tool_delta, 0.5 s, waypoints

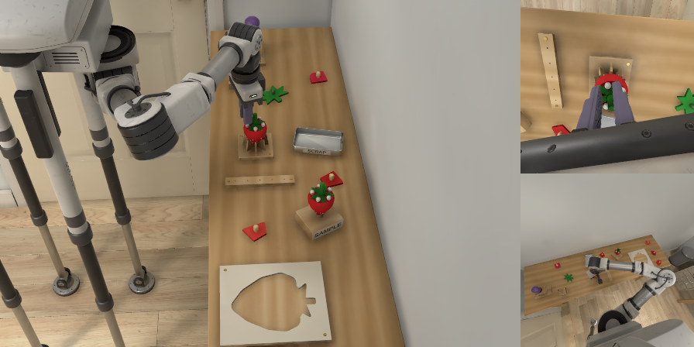R -42 1015 1169, -1 100 0, -34 -1 94, 16. Base. Camera 1133, -1 72 69, 100 1 0

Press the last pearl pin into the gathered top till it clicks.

R514510420499499500544 B500500500
